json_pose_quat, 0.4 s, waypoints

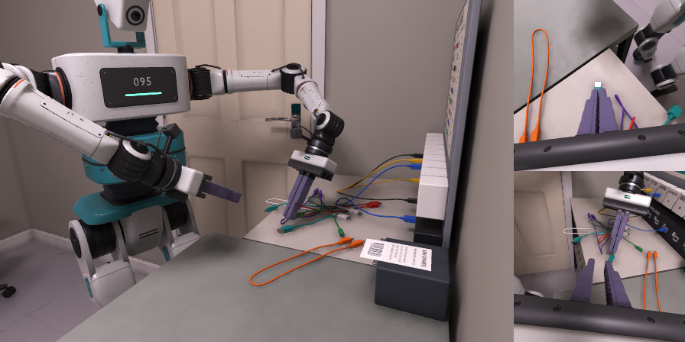R 425 56 928, 0 87 -50, 100 0 0, 19. L 470 210 844, -9 -52 -85, -99 16 0, 2. Base. Camera 1013 -391 1193, -71 64 -27, 68 73 -4
{"right": {"position": [0.425, 0.056, 0.928], "rotation": [0.353, -0.611, -0.614, -0.354], "gripper": 0.019}, "left": {"position": [0.470, 0.210, 0.844], "rotation": [0.210, 0.623, -0.732, 0.178], "gripper": 0.002}, "base": [0.000, 0.000, 0.000]}

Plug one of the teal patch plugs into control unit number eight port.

{"left": {"position": [0.452, 0.210, 0.841], "rotation": [0.220, 0.579, -0.767, 0.166], "gripper": 0.001}}
